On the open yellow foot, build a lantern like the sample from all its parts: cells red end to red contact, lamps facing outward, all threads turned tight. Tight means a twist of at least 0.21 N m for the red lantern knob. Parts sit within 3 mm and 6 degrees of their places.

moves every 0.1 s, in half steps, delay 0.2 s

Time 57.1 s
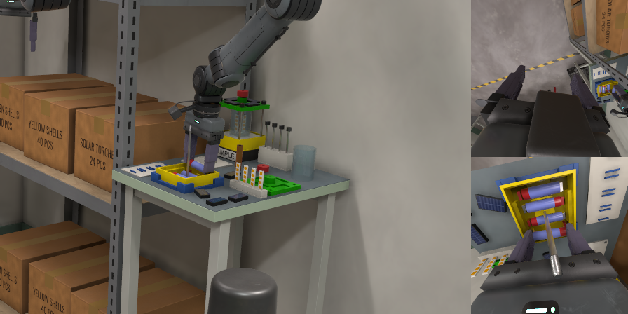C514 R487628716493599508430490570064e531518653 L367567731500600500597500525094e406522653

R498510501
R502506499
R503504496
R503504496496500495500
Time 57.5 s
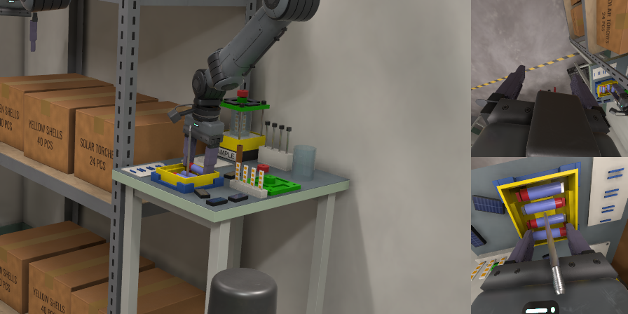C514 R487630716493599508430490570064e530518654 L367567731500600500597500525094e406522653

R502506499491500491500
R500508500490500489500
R498508501492500493500
R498506501496500495500
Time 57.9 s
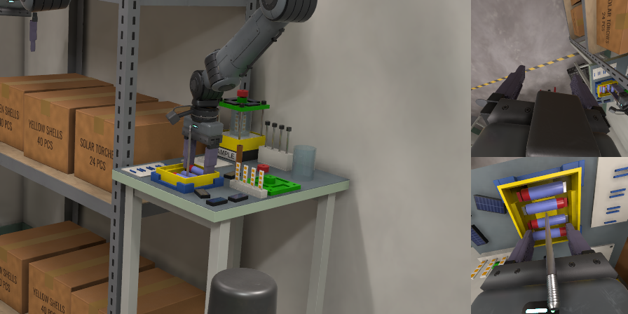C514 R487631716497600504429496571064e529519656 L367567731500600500597500525094e406522653

hold
hold
R500500500500500500510
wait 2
R500498500
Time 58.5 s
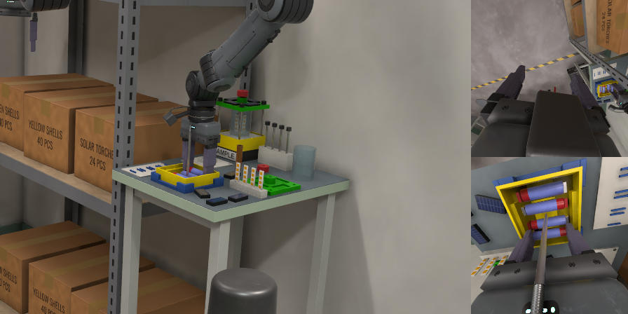C514 R487632716501600501429500571064e528520658 L367567731500600500597500525094e406522653

R500494500
R500486500500500500496
R500484500
R500486500
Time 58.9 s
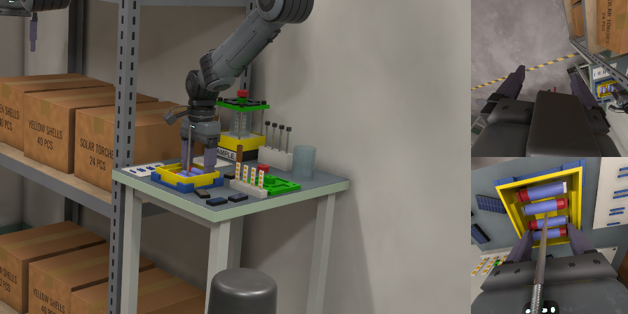C514 R487631716501600501429500571069e528520658 L367567731500600500597500525094e406522653

R500490500
hold
hold
R500500500498500501481
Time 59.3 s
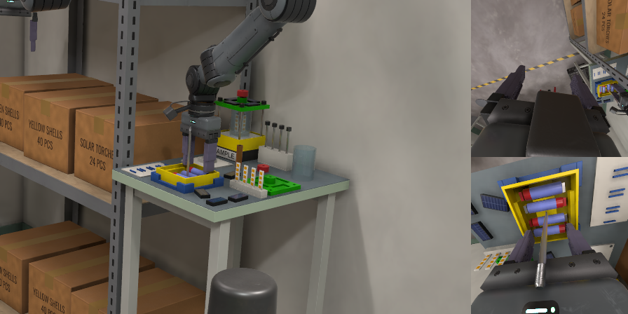C514 R487629716501600501429500571065e529519657 L367567731500600500597500525094e406522653

Re504500505
hold
hold
R499504498
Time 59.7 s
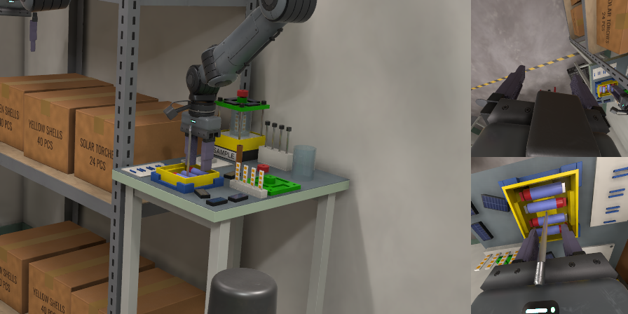C514 R487629716500600500429500571046e529519657 L367567731500600500597500525094e406522653

R499512498
R500522500
R498520501
R500516500
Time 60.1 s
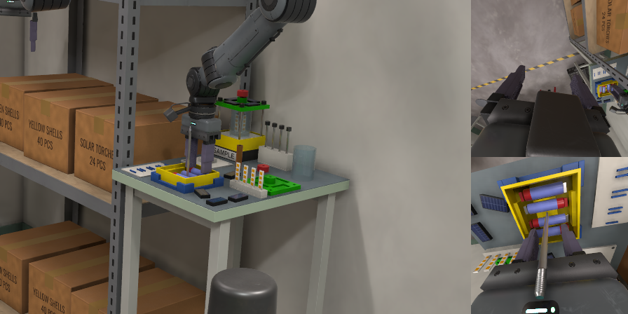C514 R487631716500600500429500571046e529519658 L367567731500600500597500525094e406522653

hold
hold
R500488500
R496466506
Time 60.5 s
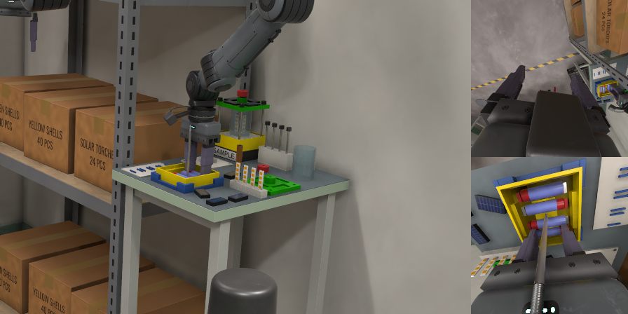C514 R487632716500600500429500571046e528520659 L367567731500600500597500525094e406522653

R483448524499500503500
R469440542495500504506
R456436552495502504500
R453434558495502504500
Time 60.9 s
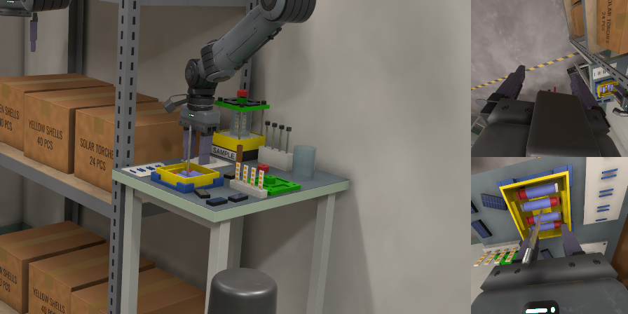C514 R485624719499600499429500571046e529519657 L367567731500600500597500525094e406522653

R455436564495500504500
R461438567495500504500
R476438574494500505500
R493442577494500505500
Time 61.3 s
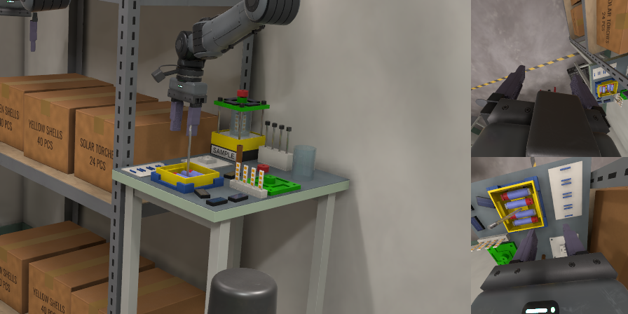C514 R475609733495600496430500571052e521521661 L367567731500600500597500525094e406522653

R521456576495502507500
R548476572493502508500
R564506560494500505500
R571532550495500504500
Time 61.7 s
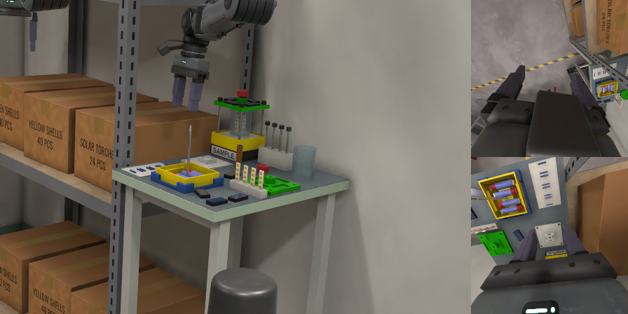C514 R476598749490599491430500572052e510522670 L367567731500600500597500525094e406522653

R566558535495502504500
R552576524497500504500
R534588515498500501500
R522590509498500501500
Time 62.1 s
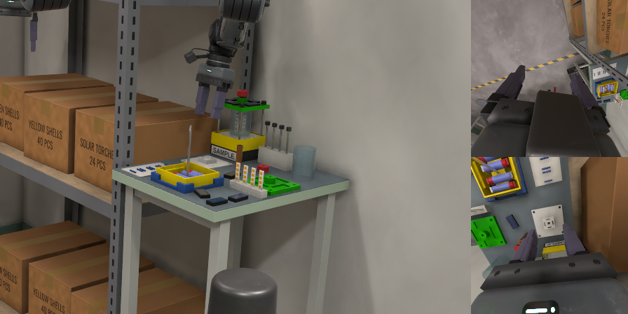C514 R490607759486598487431500572052e506522681 L367567731500600500597500525094e406522653

R512574506
R505554502
R508530503
R512508506498502501500
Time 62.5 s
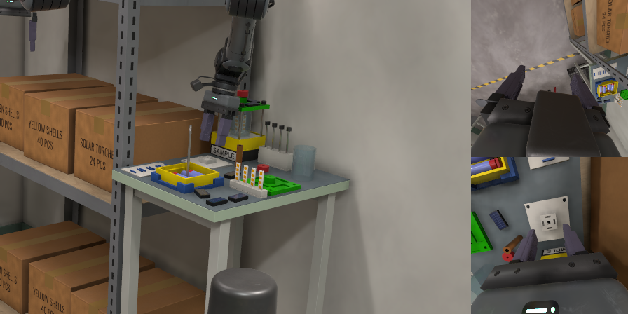C514 R493625761485598486430500572052e509521693 L367567731500600500597500525094e406522653

hold
hold
R499498494501488502500e511502495
R490494483506470499500
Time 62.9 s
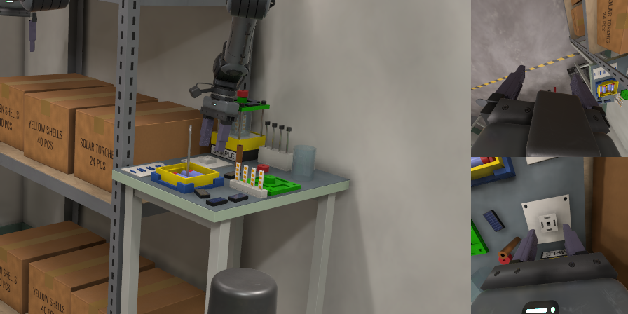C514 R493627761487598488430500572052e510521694 L367567731500600500597500525094e406522653

R480492476511444499500
R477494480513422500500
R484494485515412499500
R489494490514408498500
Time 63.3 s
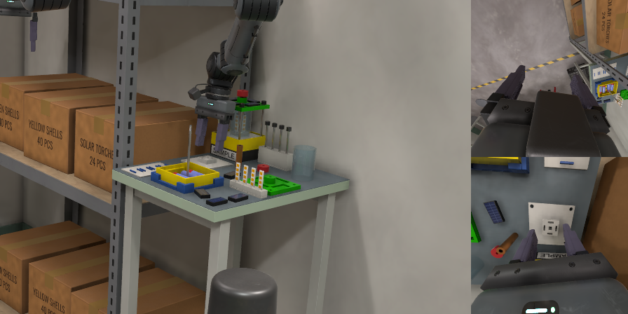C514 R491626758492599492411496545052e514522690 L367567731500600500597500525094e406522653

R489496492511408495500
R493498495508410494500
R494498496508410494500
R496498497507408492500
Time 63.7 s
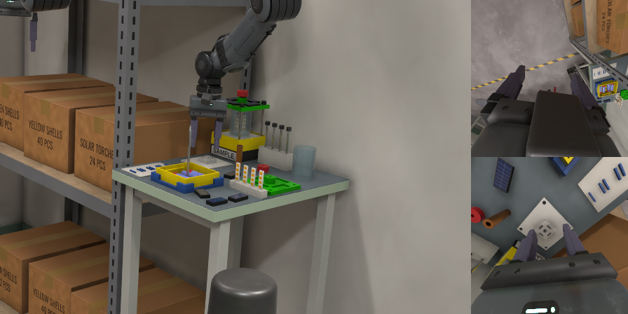C514 R489625755499600498403499476052e524522690 L367567731500600500597500525094e406522653

R499500498505408491500
R500500500502408490500
R500500500501410488500
R501502502502410486500
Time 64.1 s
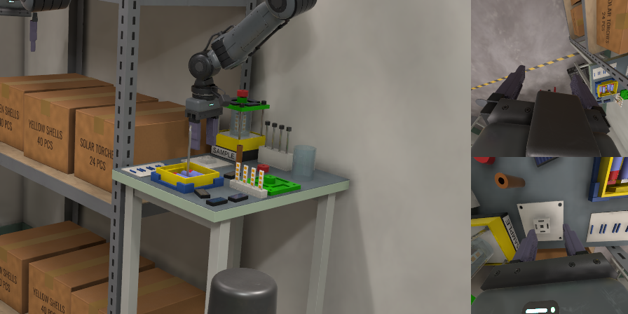C514 R488625755505600504443506418052e533519698 L367567731500600500597500525094e406522653

R501502502501410484500
R502504504498410483500
R502506504496412482500
R502506504494416483500
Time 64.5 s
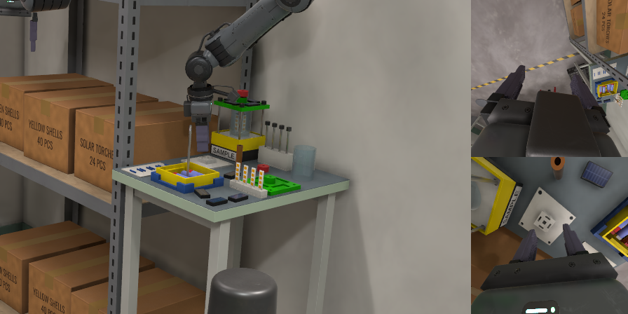C514 R488626755511599511510510401052e537515708 L367567731500600500597500525094e406522653

R501506502494432487500
R503506501494450492500
R500504500496474495500
hold
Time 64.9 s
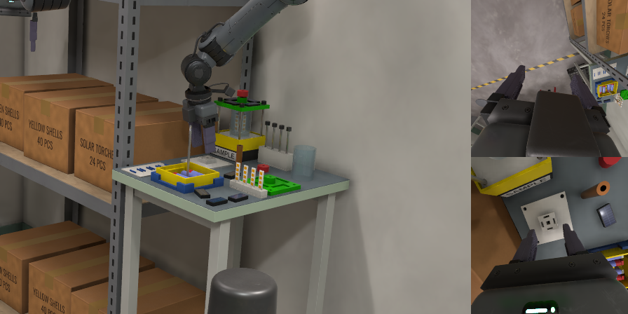C514 R489627756515598515564502423052e536511717 L367567731500600500597500525094e406522653

R497500499500500500500
hold
R500504500
R500518500
R500534500
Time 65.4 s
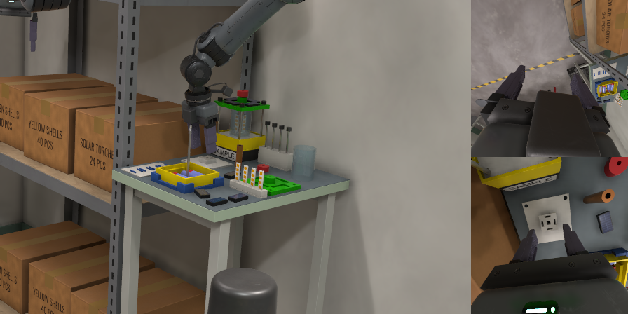C514 R489627756515598514569500428052e535511719 L367567731500600500597500525094e406522653

R497536499
R498528501
R500514500
hold
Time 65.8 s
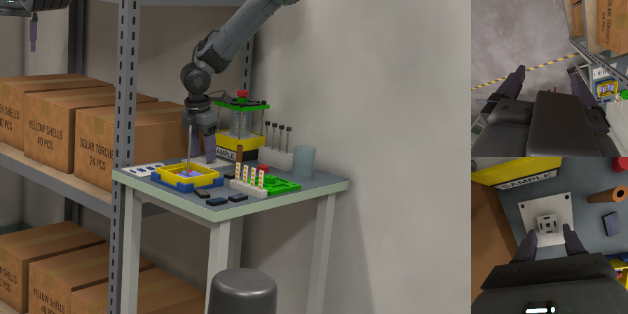C514 R489633756515598514569500428052e529512718 L367567731500600500597500525094e406522653

R500500500
R500500500500500500475
hold
hold
hold
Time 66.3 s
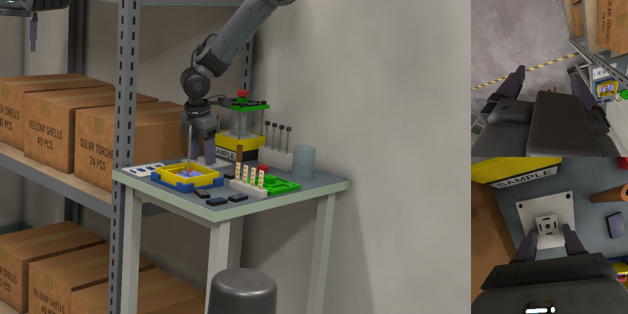C514 R489635756515598514569500428052e528512718 L367567731500600500597500525094e406522653

hold
hold
hold
hold
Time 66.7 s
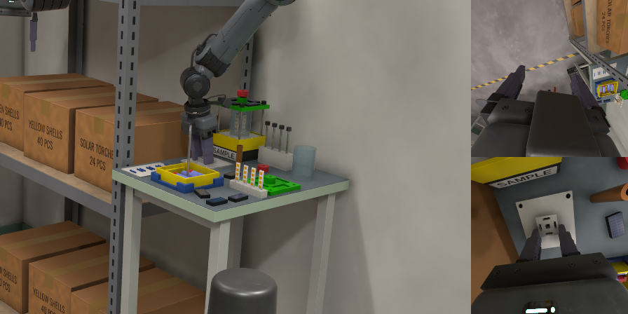C514 R489635756515598514569500428037e528512718 L367567731500600500597500525094e406522653

R499474494
R497446484
R496430469
R490424452
R487424442500498500500
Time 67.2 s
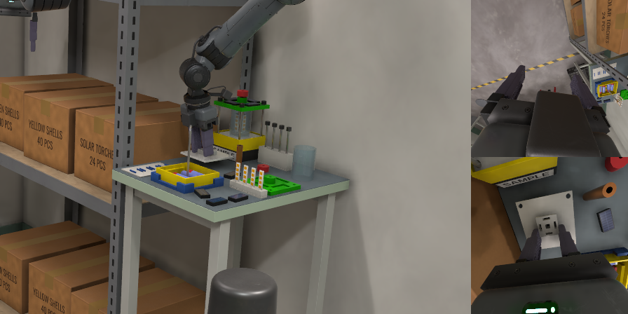C514 R488627753515598515569500428037e534511718 L367567731500600500597500525094e406522653

R488428437
R486432434e531500472
R484434430
R485438427
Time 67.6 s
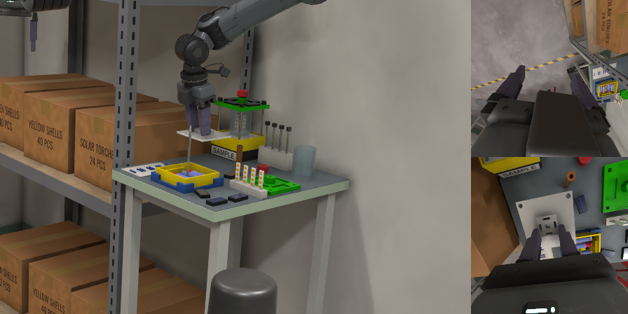C514 R485611740515598515570500428037e546510713 L367567731500600500597500525094e406522653

R485442423
R483448419
R483456419500498500500
R483476424
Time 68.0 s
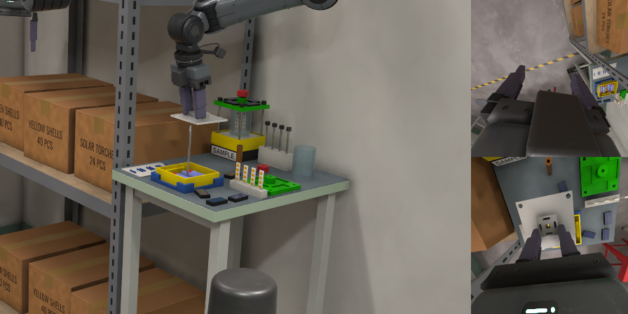C514 R482597724514598515570501428037e550512702 L367567731500600500597500525094e406522653

R485500436
R490520460
R497532484
R500524496
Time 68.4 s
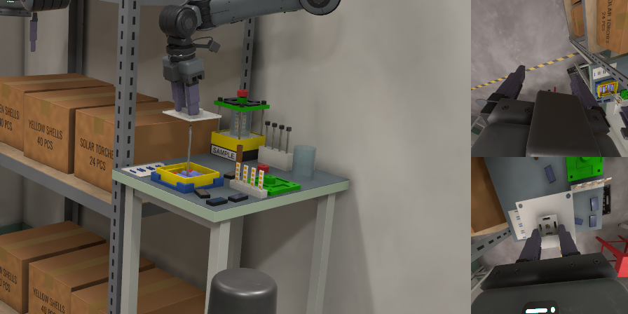C514 R478594708514598515571501429037e549515693 L367567731500600500597500525094e406522653

hold
R501500497
hold
hold
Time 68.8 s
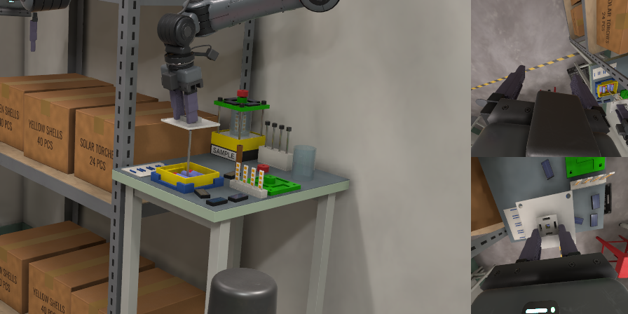C514 R478598707514598515570501429037e549513699 L367567731500600500597500525094e406522653

R500502500
R500504500
R500506500
R500508500
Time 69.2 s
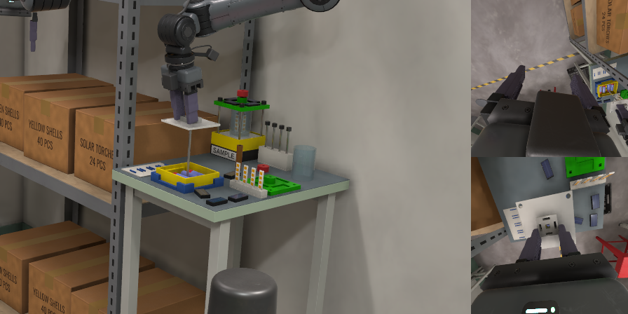C514 R479598707514598515570500429037e549513700 L367567731500600500597500525094e406522653

hold
R501502502
hold
hold
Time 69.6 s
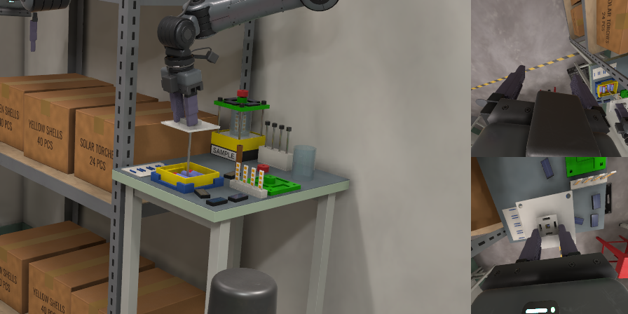C514 R478599707514598515570501429037e549513701 L367567731500600500597500525094e406522653

R499522498
R499546498
R498558501
R499566498498500501500
R500564500
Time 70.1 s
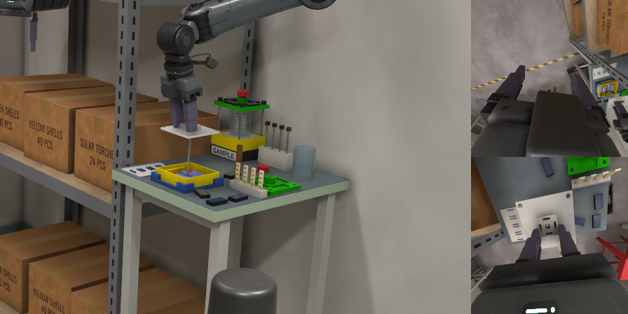C514 R478604707515598515570500429037e547512706 L367567731500600500597500525094e406522653

R500560500
R500546500
R500534500
R500526500
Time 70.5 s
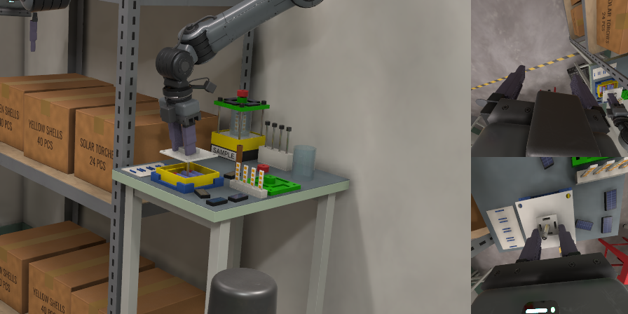C514 R479619707515598515570500429037e540512711 L367567731500600500597500525094e406522653

R500518500
R500510500
hold
hold
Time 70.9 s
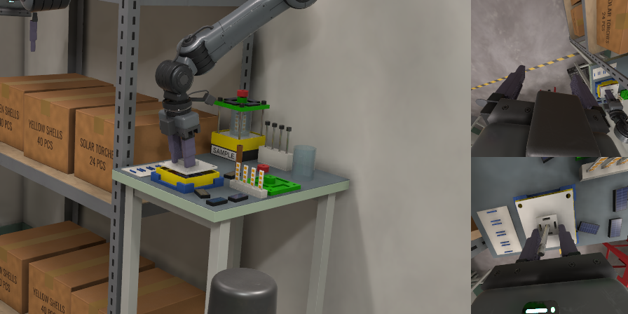C514 R479625707514598515570500429037e537513712 L367567731500600500597500525094e406522653

hold
R500498500499500503500
R500500500500500509500
R500502500501500511500
R500504500
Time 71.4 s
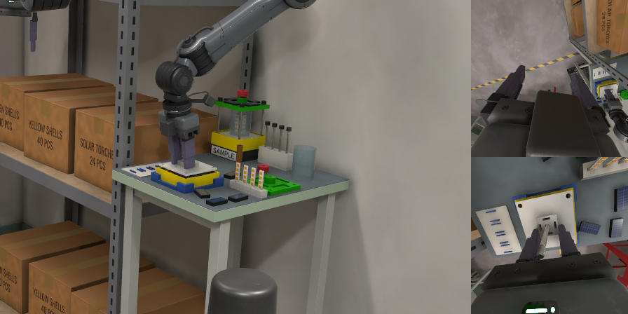C514 R478625707514598514570501429037e537513712 L367567731500600500597500525094e406522653

R500504500
R502502499
R504502500499500498500
R504504500498500496500
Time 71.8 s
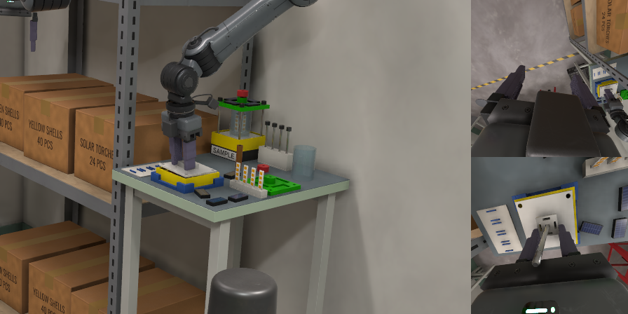C514 R478626707509599515570504429037e539512713 L367567731500600500597500525094e406522653

R502506499499500494500
R499508498501500493500
R497508499499500494500
R498508501
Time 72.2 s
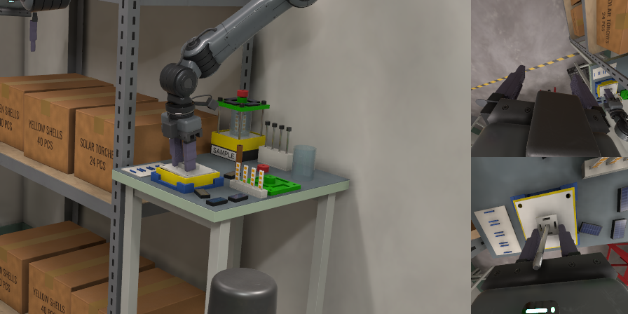C514 R479627707511598514570502429037e537513713 L367567731500600500597500525094e406522653

R498506501
hold
hold
hold
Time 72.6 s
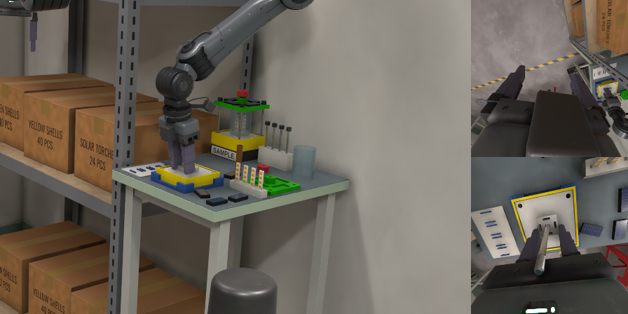C514 R479629707514598513570500429037e535514712 L367567731500600500597500525094e406522653

R500500500502500499510
hold
hold
hold
hold
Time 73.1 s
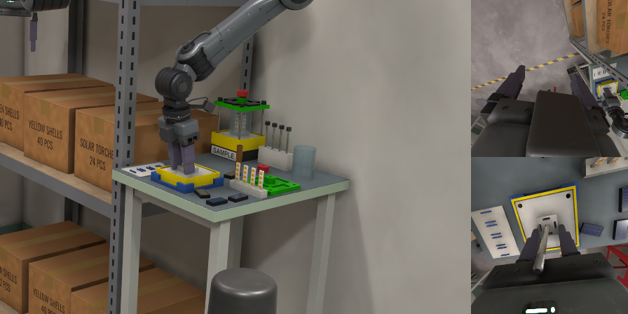C514 R479629707515598514570500429037e534514712 L367567731500600500597500525094e406522653

hold
hold
hold
R497470493498508501500
R491438486498516501469
